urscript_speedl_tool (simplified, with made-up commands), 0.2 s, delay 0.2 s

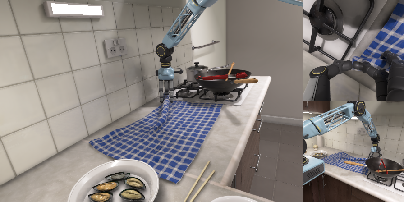R 59 342 1184, -4 98 18, -13 18 -97, 0, tips 0 -14 158, 30 95 176, 0 7 161, -30 95 177. Camera 390, -4 31 95, 99 12 0

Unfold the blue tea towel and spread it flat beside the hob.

speedl(in_tool([0.023, 0.064, -0.159, -0.09, 0.08, -0.13]), a=5)
rq_move(254)
set_thumb([0.000, 0.000, 0.000])
set_index([0.000, 0.000, 0.000])
set_middle([0.000, 0.000, 0.000])
set_ring([0.000, 0.000, 0.000])
